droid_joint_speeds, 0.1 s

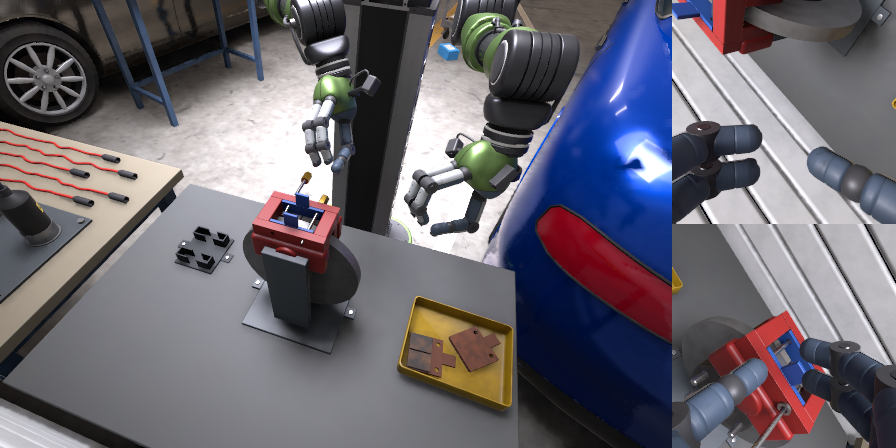R joints -37 -12 113 9 -69 45, 479 40 325, 86 20 -47, 51 -45 73, 21, tips 0 -20 145, 12 19 147, -12 19 147. L joints 9 -1 106 0 -89 -67, 555 210 307, 54 -51 -66, -21 68 -70, 26, tips 0 22 130, 12 -21 131, -12 -21 131. Torso joints 836. Base. Camera 913 181 675, -64 -18 -74, -31 95 3

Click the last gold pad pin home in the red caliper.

[-0.42, -0.19, -0.19, -0.81, 0.89, 1.62, 0.83, 0.000, 0.000, 0.000, 0.000, 0.000, 0.000, 0.000, 0.000, 0.000, 0.00, 0.00, 0.00, 0.00, 0.00, 0.00, 0.79, 0.000, 0.000, 0.000, 0.000, 0.000, 0.000, 0.000, 0.000, 0.000, 0.000, 0.000, 0.000, 0.00]
